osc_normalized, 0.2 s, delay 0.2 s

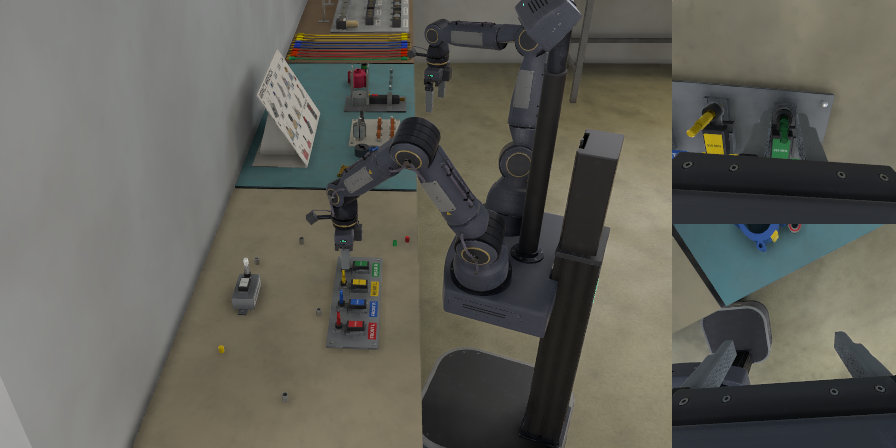R 377 -389 246, 0 0 -100, 0 -100 0, 110. L 409 239 37, 0 0 -100, 35 -94 0, 27. Base. Camera -231 1576 1177, 37 -74 -57, -90 -43 -3

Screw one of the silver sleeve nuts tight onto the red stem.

[-0.001, -0.002, 0.000, 0.000, 0.000, 0.000, -1.00, -0.017, 0.121, 0.184, 0.001, -0.001, 0.222, 0.46, 0.000, 0.000, 0.000]
